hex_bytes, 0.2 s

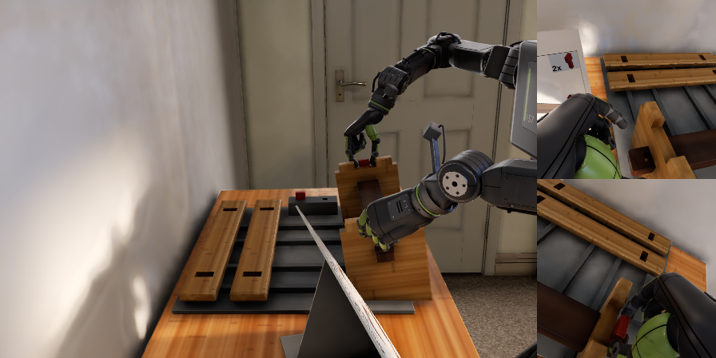R 229 414 1280, 10 97 -23, -99 13 10, 16, tips 16 25 124, 16 68 125, 7 45 63, -10 43 56, -22 42 51. L 194 405 842, 13 73 67, 99 -14 -3, 44, tips 15 -6 124, 15 -87 125, 6 -43 74, -10 -40 66, -21 -39 60. Base. Camera 599, -2 33 94, 100 6 0

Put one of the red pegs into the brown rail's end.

8147F97838177B97F2D0D8008008008008008008008008008008008008008008008008008008008008008BF800800800800800800800800800800800800800800800800800800
